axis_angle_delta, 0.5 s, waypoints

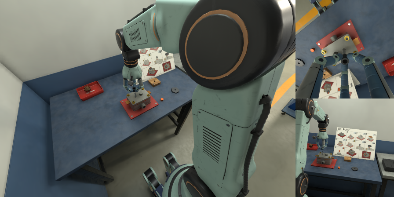R 441 -1 146, 0 1 -100, 88 48 1, 15, tips 0 -14 146, 13 7 147, -14 8 146. Camera 47 168 554, 55 -36 -76, -55 -84 0

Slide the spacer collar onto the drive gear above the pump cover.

position: 0.0 -0.2 -0.4; rotation: -0.25 -0.16 0.96 1.3; gripper: 0.0; thumb: 0.0 0.8 -0.4; index: -1.1 -0.6 -0.6; middle: 1.2 -0.7 -0.6
